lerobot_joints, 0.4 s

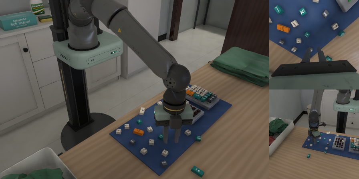R joints 26 65 33 64 -38 56 -129, 718 -129 56, 9 -4 -99, 66 75 3, 24. Torso joints 522. Base. Camera 978 -572 596, -57 59 -57, 70 71 2
{"j1.pos": 26.5, "j2.pos": 64.5, "j3.pos": 32.7, "j4.pos": 63.6, "j5.pos": -37.6, "j6.pos": 55.8, "j7.pos": -129.5, "grip.pos": 22, "t1.pos": 521.8, "forward.pos": 0.0, "left.pos": 0.0, "turn_left.pos": 0.0}

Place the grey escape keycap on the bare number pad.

{"j1.pos": 29.0, "j2.pos": 71.0, "j3.pos": 34.9, "j4.pos": 51.8, "j5.pos": -40.2, "j6.pos": 59.0, "j7.pos": -150.2, "grip.pos": 22, "t1.pos": 521.8, "forward.pos": 0.0, "left.pos": -0.1, "turn_left.pos": 0.0}
